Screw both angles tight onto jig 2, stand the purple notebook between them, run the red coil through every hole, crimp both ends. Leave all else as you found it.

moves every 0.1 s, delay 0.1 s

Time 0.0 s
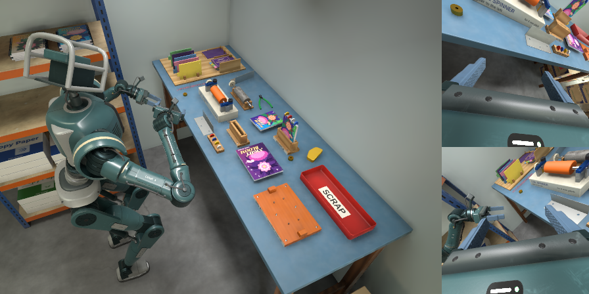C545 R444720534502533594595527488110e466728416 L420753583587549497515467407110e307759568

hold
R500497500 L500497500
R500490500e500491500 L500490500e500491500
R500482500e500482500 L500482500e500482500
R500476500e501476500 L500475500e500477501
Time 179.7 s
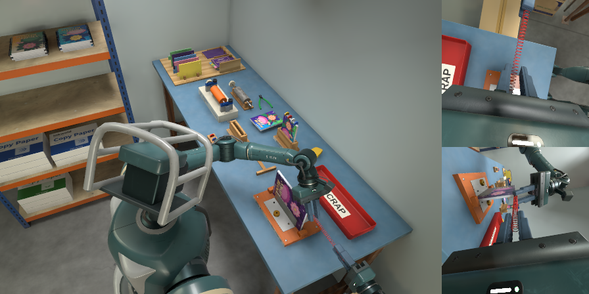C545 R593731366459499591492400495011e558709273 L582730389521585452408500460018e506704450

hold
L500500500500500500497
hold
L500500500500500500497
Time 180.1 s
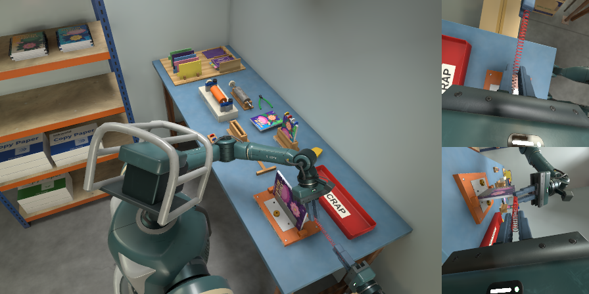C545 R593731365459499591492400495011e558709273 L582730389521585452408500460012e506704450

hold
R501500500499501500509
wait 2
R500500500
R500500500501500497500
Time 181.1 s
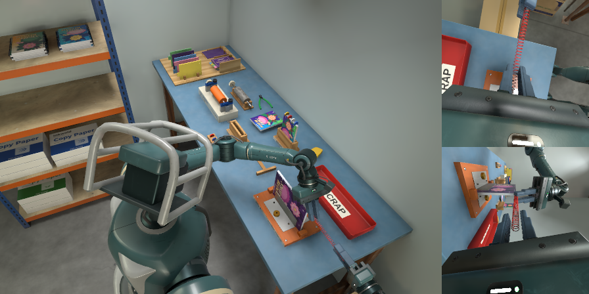C545 R594731365459500591463409484020e557711273 L582730389521585452408500460012e506704450

R499500500524500445500
R500500500525500445500
R500500500525501445500
R500500500524501444500
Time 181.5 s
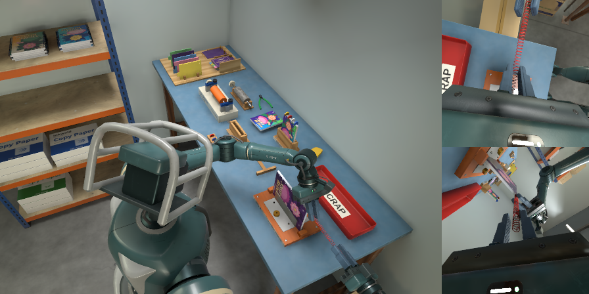C545 R594731365459500591413472460020e556716273 L582730389521585452408500460012e506704450

R500499500524501444500
R500500500524500445500e497507503
R500500500524500445500
R500500500525500444500
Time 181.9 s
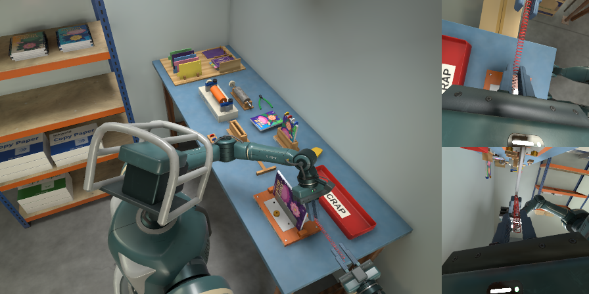C545 R594731365459500591424556466020e554719274 L582730389521585452408500460012e506704450

R500500500525500444500
R500500500525501445500
R500500499524501445500
R500500500524501444500
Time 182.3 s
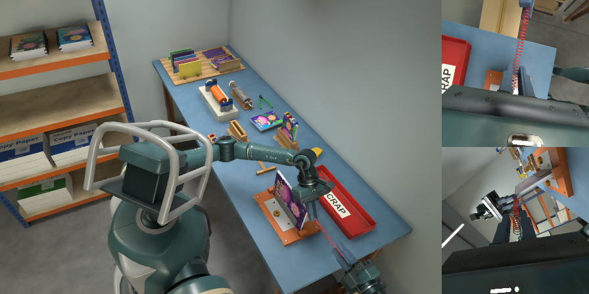C545 R594731365459500591491600496020e552724276 L582730389521585452408500460012e506704450

R500500500524500444500
R500500500525500445500
R500500500525500445500
R500500500524500444500
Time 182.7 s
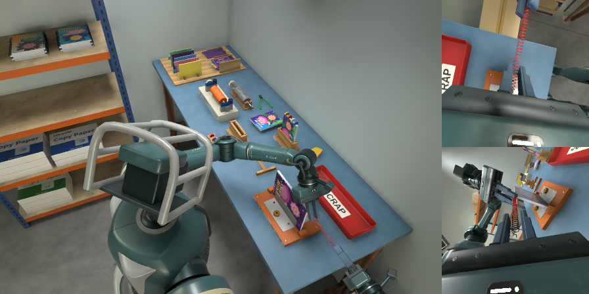C545 R594731365459500591564571529020e551728279 L582730389521585452408500460012e506704450

R500500500524501444500
R500500500525500445500
R500500500525500445500
R500500500524500444500
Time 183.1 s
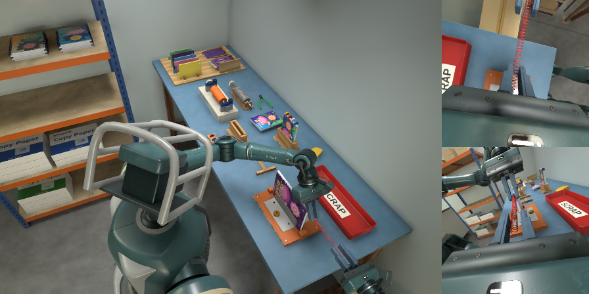C545 R594731365459500591591491541020e549731282 L582730389521585452408500460012e506704450

R500500500524501444500
R500500500524500446500
R500500500522500451500
R500499501518500460497
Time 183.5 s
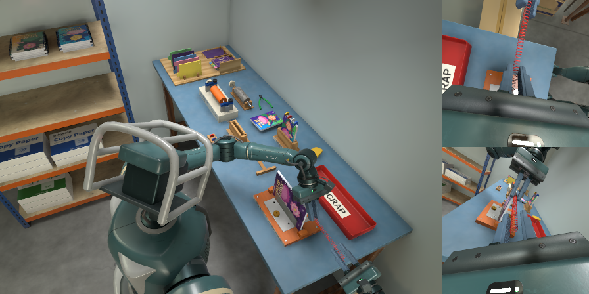C545 R594731365459500591553418524020e548734285 L582730389521585452408500460012e506704450

R500500500510500476500
R500500500504500491500
R500500500501500499497
hold
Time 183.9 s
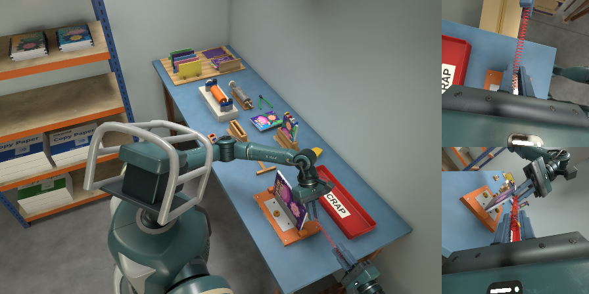C545 R594731365459500591526404512015e547734286 L582730389521585452408500460012e506704450

R500500500500500500497
hold
R500500500499500500497
hold
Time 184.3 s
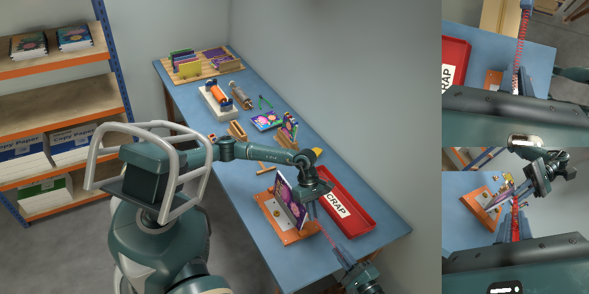C545 R594731365459500591526404512012e547734286 L582730389521585452408500460012e506704450

hold
R500501500500500500500
hold
hold
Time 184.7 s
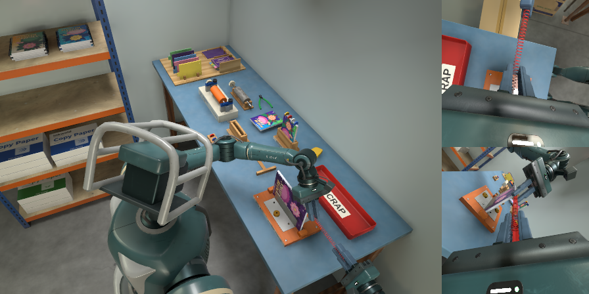C545 R594731365459500591527404512012e547734286 L582730389521585452408500460012e506704450

R500500500
hold
L500500500500500500512
hold
hold
